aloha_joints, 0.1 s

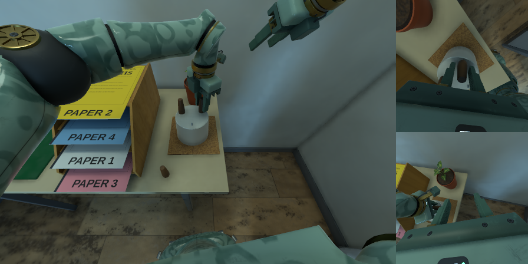R joints 119 61 -73 114 -127 98 11, 577 -253 318, 62 18 -76, 26 -97 -2, 55. L joints 117 -10 -102 57 -106 103 -30, 563 -87 137, 2 2 -100, -90 -44 -2, 31. Torso joints 191. Base. Head -10 53. Camera 208 -13 455, 60 -10 -80, -17 -99 0
[2.047, -0.176, -1.781, 0.999, -1.852, 1.796, -0.532, 0.28, 2.073, 1.057, -1.274, 1.994, -2.218, 1.712, 0.187, 0.50, 0.191, 0.000, 0.000, 0.000, -0.169, 0.921]

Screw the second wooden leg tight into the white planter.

[2.034, -0.171, -1.759, 1.002, -1.880, 1.810, -0.072, 0.28, 2.073, 1.056, -1.274, 1.993, -2.218, 1.712, 0.188, 0.50, 0.191, 0.000, 0.000, 0.000, -0.169, 0.920]
